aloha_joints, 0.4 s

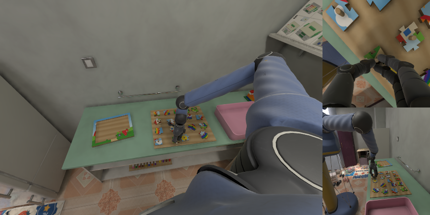R joints 83 65 -123 119 -55 -21 -158, 501 -415 39, 0 1 -100, 45 -89 -1, 0, tips 0 -13 176, 15 12 178, -15 4 175. Torso joints 823. Base. Head -31 45. Camera 125 -50 900, 60 -36 -71, -51 -86 0
[1.441, 1.137, -2.146, 2.082, -0.962, -0.371, -2.765, 0.00, 0.000, -0.013, 0.176, 0.015, 0.012, 0.178, -0.015, 0.004, 0.175, 0.823, 0.000, 0.000, 0.000, -0.537, 0.786]

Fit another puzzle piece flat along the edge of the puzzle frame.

[1.494, 1.098, -2.126, 2.116, -1.029, -0.347, -2.553, 0.00, 0.000, -0.006, 0.173, 0.015, 0.003, 0.174, -0.015, 0.004, 0.175, 0.824, 0.000, 0.000, 0.000, -0.536, 0.786]
